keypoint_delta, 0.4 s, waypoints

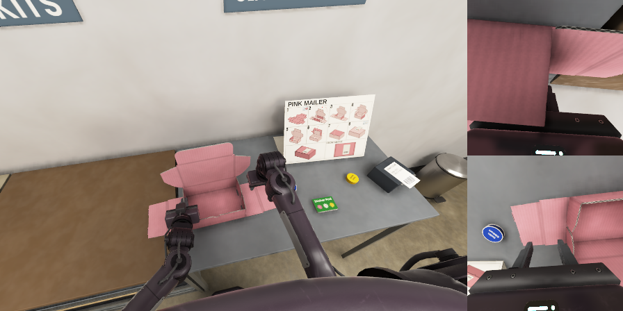R 101 669 396, -5 98 20, -97 -1 -22, 50. L -196 718 353, -18 50 85, -98 1 -21, 2. Base. Head -12 50. Camera 771, 0 77 64, 100 0 0

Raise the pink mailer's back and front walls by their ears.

R597512518493491529494492527 L490510494518501504509498502 B500500500
